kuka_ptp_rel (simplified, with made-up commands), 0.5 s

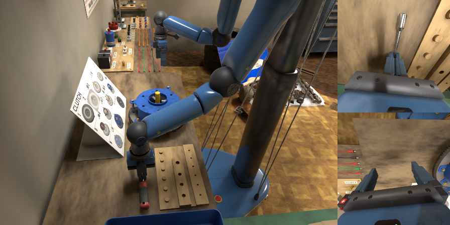R joints 22 -3 110 2 -107 -33, 394 -336 171, 1 2 -100, -19 98 2, 94. L joints 15 19 53 0 -73 78, 514 330 17, 0 0 -100, -100 -5 0, 6. Torso joints 836. Base. Camera 476 855 742, -9 -78 -63, -99 10 1

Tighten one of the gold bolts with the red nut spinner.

R: PTP_REL {A1 -1.86, A2 -7.84, A3 15.61, A4 15.71, A5 -1.16, A6 12.52}
R: GRIP(45.9)
L: PTP_REL {A1 -0.68, A2 -5.30, A3 14.78, A4 2.23, A5 -8.54, A6 -10.88}
L: GRIP(0.0)
